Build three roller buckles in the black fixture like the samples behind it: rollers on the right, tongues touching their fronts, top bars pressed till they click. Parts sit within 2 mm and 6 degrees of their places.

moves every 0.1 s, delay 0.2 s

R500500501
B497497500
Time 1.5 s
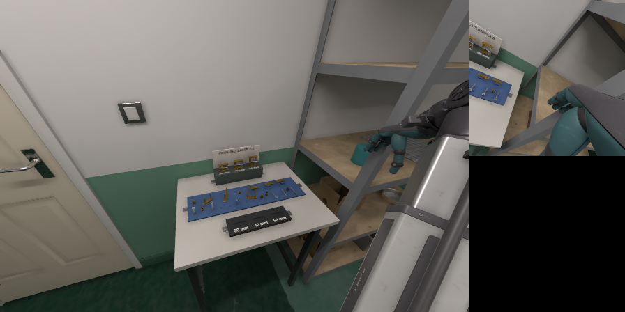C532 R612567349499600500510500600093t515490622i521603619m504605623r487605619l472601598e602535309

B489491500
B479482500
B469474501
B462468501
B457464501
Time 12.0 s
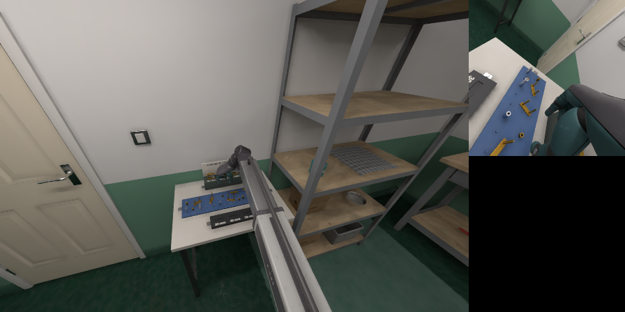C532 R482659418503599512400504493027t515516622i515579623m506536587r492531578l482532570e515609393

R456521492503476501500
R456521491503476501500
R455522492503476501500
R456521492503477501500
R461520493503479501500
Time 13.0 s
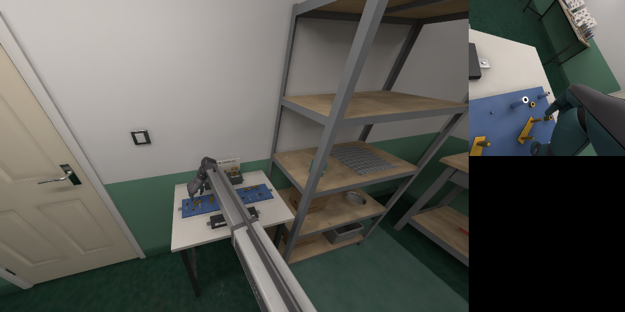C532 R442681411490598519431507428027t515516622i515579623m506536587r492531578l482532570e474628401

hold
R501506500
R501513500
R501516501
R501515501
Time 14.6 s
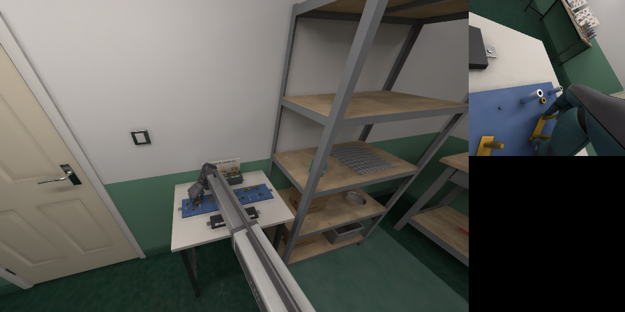C532 R442690411489598519431507428021t515520622i515575623m506536587r492531578l482532570e474636401

Rt501509498i500495499m500498496r500499496l501499497
Ri500494499m500498496r500499496l501499496
Rt500507499i500493499m500498496r500499496l501500497
Rm500499496r500499496l501500497
R501498500
R501488500
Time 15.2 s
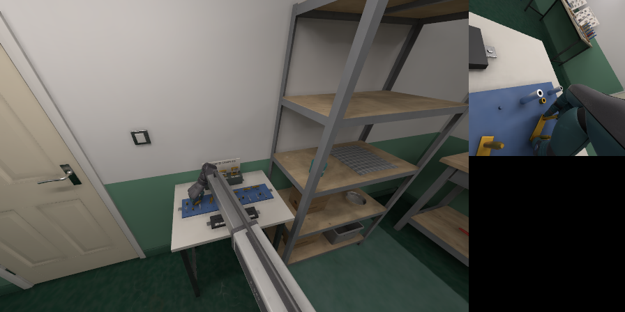C532 R442690411489598519431507428018t515521622i515574623m507534581r492530573l482531566e474636401

R502475500500501500500
R506465496500503501500m500500499r500500498
R514463489501505503500
R527474477504509506500
R538490467506513508500
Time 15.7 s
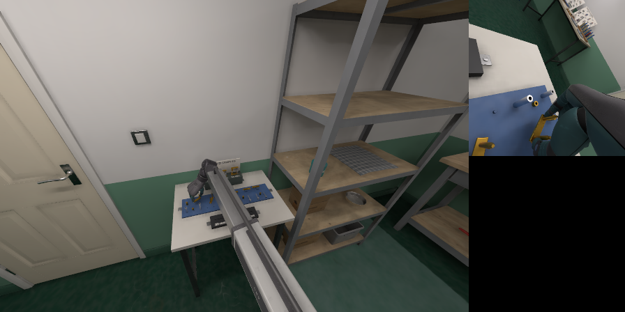C532 R444679410489597520429506430018t515521622i515574623m507534579r492529571l483531564e478625398

R544499462508516509500
R544503462508517509500
R544504462508516508500
R543505462508515507500
R539511465508514506500
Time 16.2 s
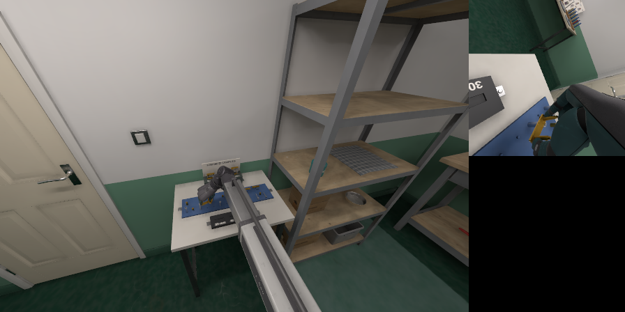C532 R463675393482592536413502451018t515521622i515574623m507534579r492529571l483531564e506627364

R534518470508512505500
R522524481505508503500
R510523493
R502515500
R501505501500500499500
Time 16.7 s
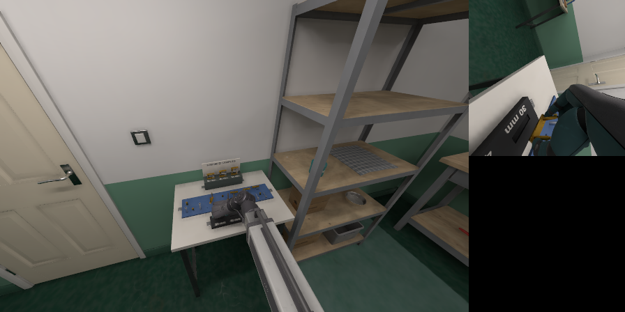C532 R479683378483585550404498471018t515521622i515574623m507534579r492529571l483531564e520637341

hold
hold
R500502500501500501500
R500504500502501501500
R500505500
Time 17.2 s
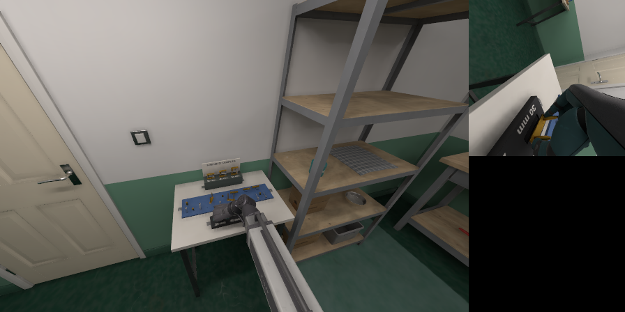C532 R479686379484585550404499471018t515521622i515574623m507534579r492529571l483531564e520639340

R501504500
R503502501
R504501501
R502501501502501496500
R499501500502503493500t499507499i501493500
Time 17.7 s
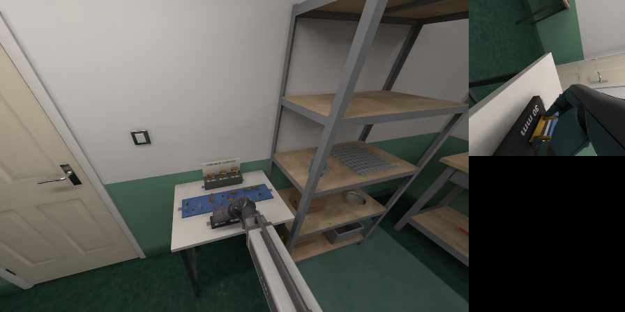C532 R479688378484584552404499472018t515521622i515574623m507534579r492529571l483531564e520640340

R499500498501503494500
R500500498498501497500
R500500500492500497500
R500499503487500497500
R499499505484500496500
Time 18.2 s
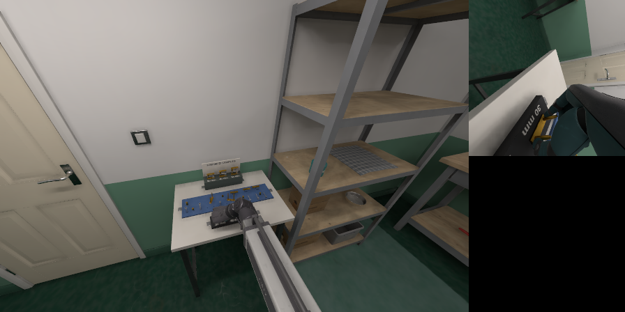C532 R480688378492584553404507474018t514521622i515574623m507534578r492529571l483531564e517639338

R500499506484500496500
R500499506485500496500
R500499505488500497500
R500499503493500498500
R500500502
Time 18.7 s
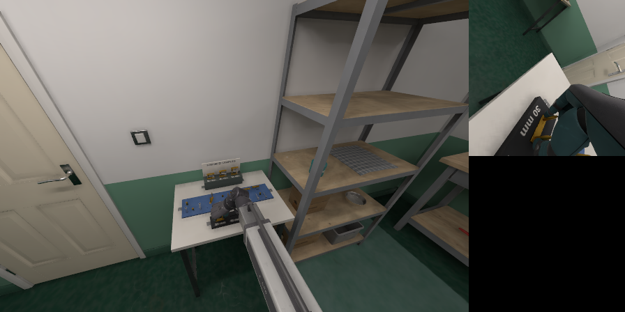C532 R479689379499596528404507472018t514521622i515574623m507534578r492529571l483531564e512635354

hold
hold
hold
Rt501503500i501496500r500500499
Rt500501500i500501500r500500501
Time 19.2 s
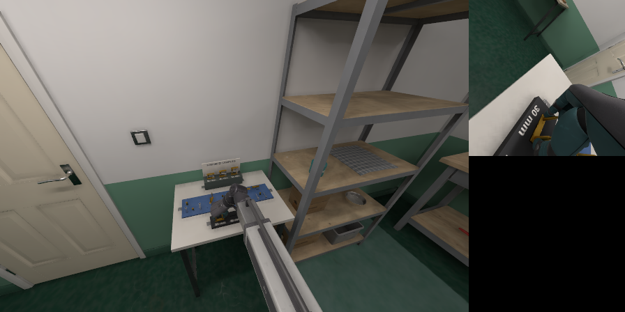C532 R479689379500597524404507472018t514521622i515574623m507534578r492529571l483531564e512635355

Rt500499500r499500500
Rr500500499
Rt500499500i500501500r500500499
Rt500499500i500502500
Rt500495500i500505500r499500500
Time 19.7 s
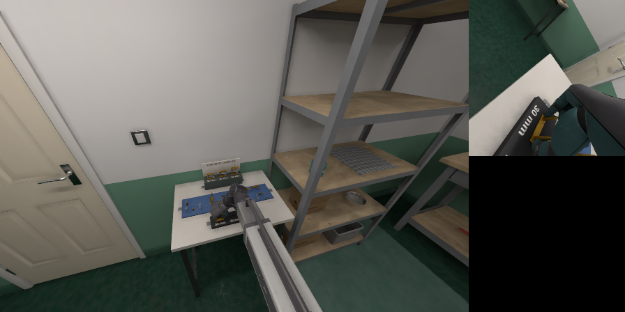C532 R479689379500597524404507472020t514519622i515575623m507534578r492529571l483531564e512635355

Rt500493500i500507500m500501503r500501503l500500502
Rt501495500i500504500r500501503l500501505
Rt501499500i500501500m500501503r500501503l500501506
R501493501500501500500t501502500i500499500m500501503r499501503l500501503
R501482502500502500500m500501503r499501503l500501502
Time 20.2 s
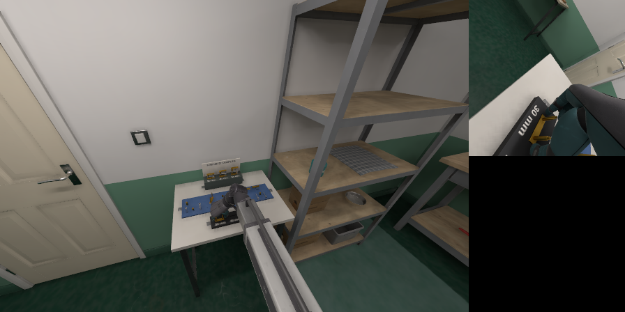C532 R479689379500597524404507472030t514513623i515582623m507535581r492530575l482531568e512635355

R499476506499509500500i500501500m499501505l500501502
R495477513498519500500
R492483518497526500500t500508498i500493500m500500501r500499498l501500500
R492490519497529500500t500500499i499501500m500501500r500500499l500500501
R493495520497529501500i499500500
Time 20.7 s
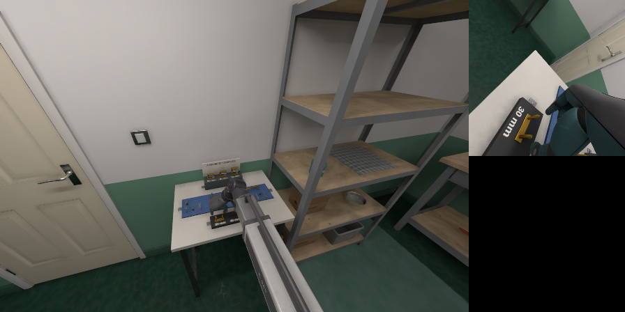C532 R477679384506598520400507496026t515517622i515580623m506536587r491531578l482532570e509626355

R493498520497529501500t501505499i501495500m500500499r500500499l501500500
R493498520497530501500t502519496i502480498m500498496r500499496l501500497
R492498520498530502500t503530491i503469494l502499496
R492499520498530502500t499491502i499509500m500501502r500500501l500501502
R493499520498529502500t498485505i498514502m500501503l500501502
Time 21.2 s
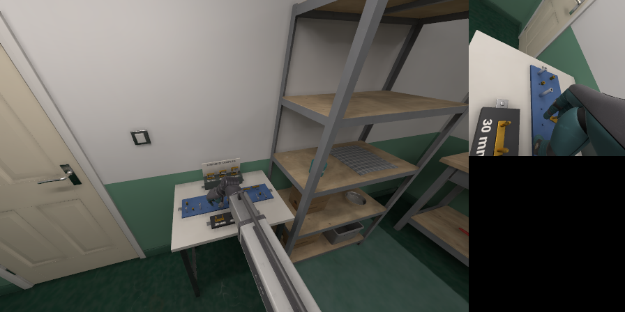C532 R473677394513599508412507548000t517535618i517560621m506535583r491531575l482532567e501625357

R493498520498529502500t498481505i498518502m500501503l500501502
R493498520499529503500t500491501i500507500l500500502
R493499521499530503500i500505500
R493499520499530503500
R494499520499530503500
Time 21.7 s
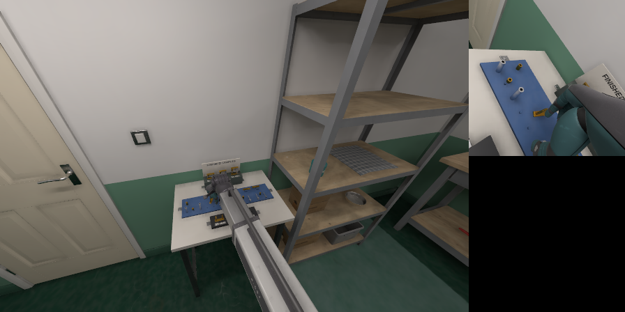C532 R469677403511599498444507583024t515517622i515578623m506536586r491531578l482532570e494624360

R494499520500530503500
R494499519500529503500
R494499519500528503500
R495502516500524502500
R496506512501518501500
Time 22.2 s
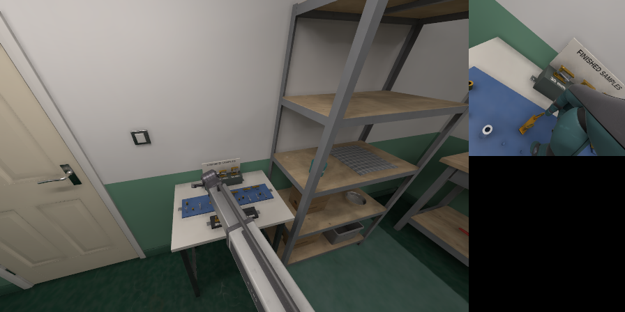C532 R465676414501600492499508600027t515516622i515580623m506536587r491531578l481532571e479624368

R499507507501510501500
R500504502
R501501500500501500500
hold
hold
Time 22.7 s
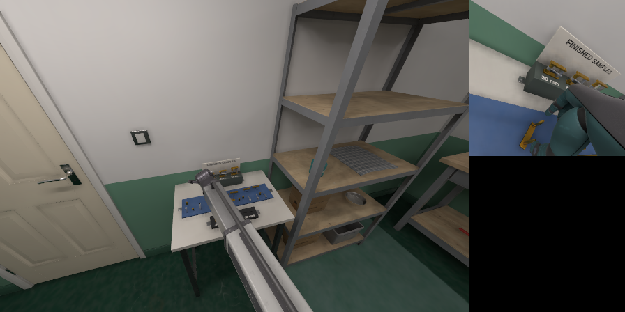C532 R463679417499600493517507598027t515516622i515580623m506536587r491531578l481532571e475626371

R501509500
R501518500
R502522500
R502520501
R502517501
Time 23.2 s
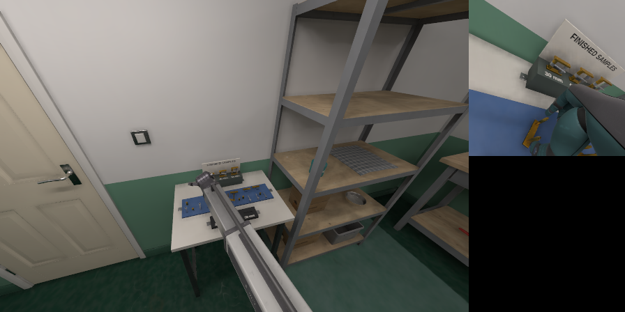C532 R463685417499600493517507598027t515516622i515580623m506536587r491531578l481532571e475631370

R501513500
R501507500
hold
hold
Rt500505500i500502500
